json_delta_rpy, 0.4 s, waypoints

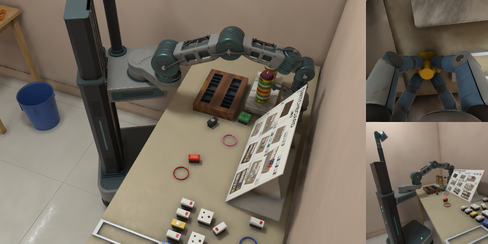R 650 -309 28, 0 0 -100, 98 18 0, 24, tips 0 -21 158, 22 0 158, 0 22 158, -23 0 158. Base. Camera 83 -1279 1134, 8 67 -74, 99 -12 0

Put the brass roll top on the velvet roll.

{"arm": {"position": {"x": 0.1, "y": 0.0, "z": 0.0}, "grip": 0.04, "thumb": {"thumb_x": 0.0, "thumb_y": 14.1, "thumb_z": -7.4}, "index": {"index_x": -19.0, "index_y": 0.0, "index_z": -9.8}, "middle": {"middle_x": 0.0, "middle_y": -21.0, "middle_z": -10.3}, "ring": {"ring_x": 20.0, "ring_y": 0.0, "ring_z": -9.9}}}
